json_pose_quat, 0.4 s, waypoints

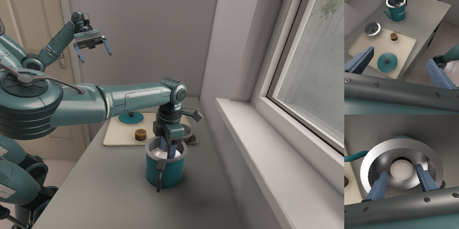R 424 -508 835, 0 0 -100, -38 -93 0, 58. L 446 -10 1048, -6 -77 -64, -91 30 -27, 110. Base. Camera 102 -804 1200, 66 59 -46, 70 -71 9
{"right": {"position": [0.424, -0.508, 0.835], "rotation": [0.001, 0.981, -0.192, -0.001], "gripper": 0.058}, "left": {"position": [0.446, -0.010, 1.048], "rotation": [0.257, 0.484, -0.764, 0.340], "gripper": 0.110}, "base": [0.000, 0.000, 0.000]}

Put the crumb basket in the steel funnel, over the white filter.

{"right": {"position": [0.477, -0.490, 0.889], "rotation": [-0.002, 0.985, -0.167, 0.044]}}
